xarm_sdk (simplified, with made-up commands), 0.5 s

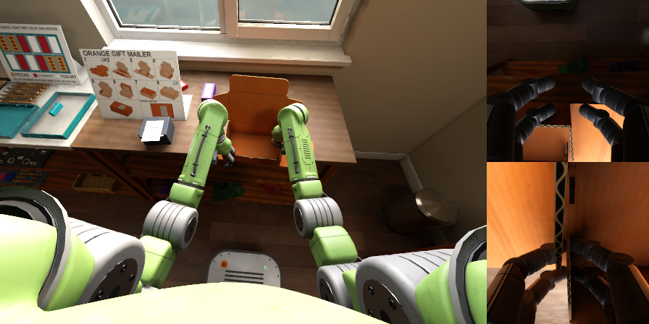R 622 -121 27, 34 -1 -94, 4 100 0, 0, tips 18 -6 146, 18 8 146, -18 8 145, -18 -6 145. L 479 125 61, -1 0 -100, 4 100 0, 29, tips 19 23 147, 18 -23 147, -18 -23 146, -18 22 146. Base. Head 4 59. Camera 99 6 701, 51 4 -86, 8 -100 0
right.set_servo_cartesian([622.2, -121.4, 27.0, 179.9, 19.7, 177.4])
right.set_gripper_position(0)
right.move_thumb(18.2, -5.8, 146.2)
right.move_index(18.4, 7.6, 146.1)
right.move_middle(-18.4, 8.0, 144.9)
right.move_ring(-18.4, -5.7, 145.2)
left.set_servo_cartesian([479.5, 124.5, 60.9, -180.0, -0.5, 177.5])
left.set_gripper_position(198)
left.move_thumb(18.6, 22.7, 146.8)
left.move_index(18.4, -22.7, 146.5)
left.move_middle(-18.4, -22.7, 146.4)
left.move_ring(-18.4, 22.4, 146.3)
base.move(0.0, 0.0, 0.0)
head.move(4.5, 58.9)

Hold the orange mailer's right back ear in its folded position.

right.set_servo_cartesian([620.6, -121.7, 21.1, 179.9, 18.8, 177.4])
right.set_gripper_position(3)
right.move_thumb(18.3, 7.7, 139.3)
right.move_index(18.4, -12.4, 135.2)
right.move_middle(-18.4, -3.0, 140.9)
right.move_ring(-18.4, 5.3, 141.2)
left.set_servo_cartesian([510.4, 129.2, 111.0, -180.0, 3.1, 177.5])
left.set_gripper_position(203)
left.move_thumb(18.6, 23.3, 146.8)
left.move_index(18.4, -22.8, 146.6)
left.move_middle(-18.4, -22.5, 146.3)
left.move_ring(-18.4, 22.7, 146.4)
base.move(-0.1, 0.0, 0.0)
head.move(4.4, 58.8)
